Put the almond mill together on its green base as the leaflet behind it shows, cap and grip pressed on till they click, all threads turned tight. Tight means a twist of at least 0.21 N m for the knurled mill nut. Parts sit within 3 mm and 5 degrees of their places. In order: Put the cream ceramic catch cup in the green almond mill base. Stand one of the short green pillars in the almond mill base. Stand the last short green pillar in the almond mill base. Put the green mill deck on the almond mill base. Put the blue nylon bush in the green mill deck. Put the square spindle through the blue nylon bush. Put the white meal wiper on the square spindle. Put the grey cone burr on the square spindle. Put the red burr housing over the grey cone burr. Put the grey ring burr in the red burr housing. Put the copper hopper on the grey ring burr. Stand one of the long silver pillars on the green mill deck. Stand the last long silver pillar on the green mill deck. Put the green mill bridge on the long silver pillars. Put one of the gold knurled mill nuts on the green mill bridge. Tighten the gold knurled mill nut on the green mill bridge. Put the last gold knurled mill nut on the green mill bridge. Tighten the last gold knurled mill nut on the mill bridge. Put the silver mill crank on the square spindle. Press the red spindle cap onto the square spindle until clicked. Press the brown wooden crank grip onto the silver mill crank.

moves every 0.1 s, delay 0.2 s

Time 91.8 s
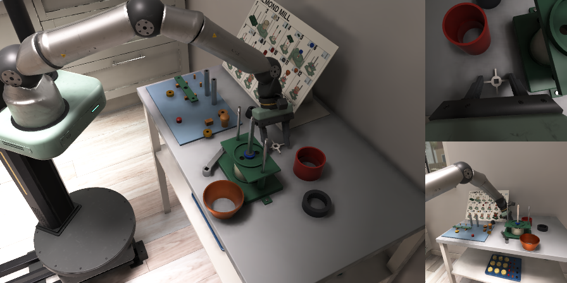C546 R543698439515589457405501468057e456601456

R489449488500518501500
R487444486500521500500
R487442486500523500500
R487442486500523501500
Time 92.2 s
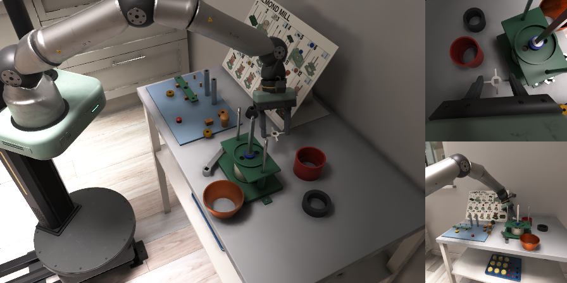C546 R539677434504589455400501493057e452592454

R487442486500523501500
R486444485499523500500
R484455485499525500500
R483468484500528501500
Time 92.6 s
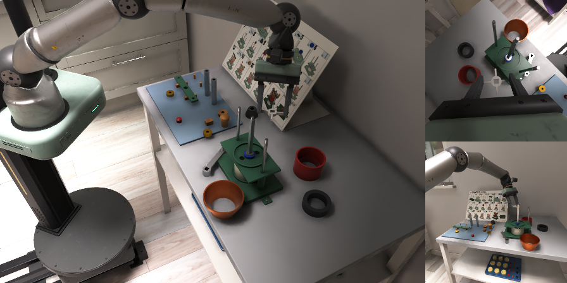C546 R533651428488589456404501528057e450588453

R482482482500531501500
R481494482500533501500
R481500482500533501500
R483502483500531501500
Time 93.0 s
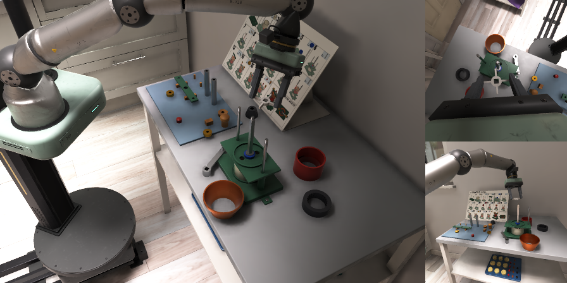C546 R525641421469589467427501568057e453594448

R486503487500524500500
R491505491500516500500
R495505496500509500500
R499506499
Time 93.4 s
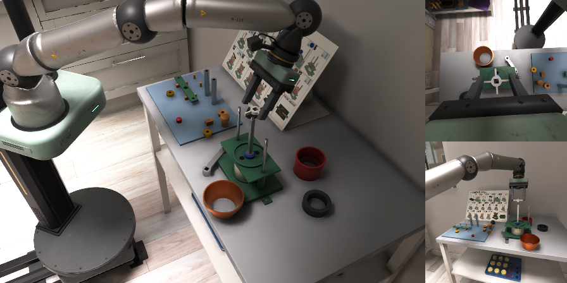C546 R519642415459589480457500590057e454599441

hold
R500501500
hold
R500500500
